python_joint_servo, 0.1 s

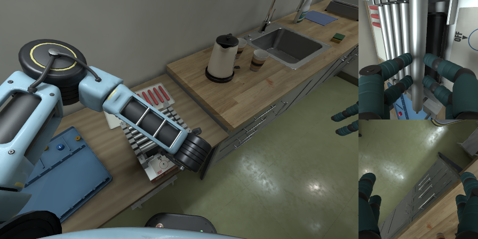R joints 107 92 -77 122 106 -116 -45, 327 -388 1071, 0 0 -100, 21 98 0, 112, tips 19 -66 131, 19 66 131, -19 66 131, -19 -66 131. L joints 96 9 -118 120 -118 101 -27, 387 81 856, 52 42 -75, -59 -46 -67, 11, tips 19 13 130, 19 -14 131, -19 -14 130, -19 13 130. Torso joints 654. Base. Camera 126 4 1345, 58 5 -81, 8 -100 0
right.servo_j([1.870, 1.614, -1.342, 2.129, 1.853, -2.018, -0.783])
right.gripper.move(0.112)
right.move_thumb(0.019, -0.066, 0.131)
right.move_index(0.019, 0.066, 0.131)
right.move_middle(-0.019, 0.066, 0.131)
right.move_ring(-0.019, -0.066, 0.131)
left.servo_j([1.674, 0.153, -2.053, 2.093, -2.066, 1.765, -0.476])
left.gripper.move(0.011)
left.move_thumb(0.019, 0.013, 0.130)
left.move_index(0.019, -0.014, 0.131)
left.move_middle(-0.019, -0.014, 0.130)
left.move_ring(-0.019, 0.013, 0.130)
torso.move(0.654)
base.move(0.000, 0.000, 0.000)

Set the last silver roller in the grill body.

left.servo_j([1.668, 0.152, -2.058, 2.089, -2.074, 1.757, -0.471])
left.gripper.move(0.000)
left.move_thumb(0.019, -0.016, 0.112)
left.move_index(0.019, 0.029, 0.097)
left.move_middle(-0.019, 0.028, 0.097)
left.move_ring(-0.019, -0.029, 0.098)
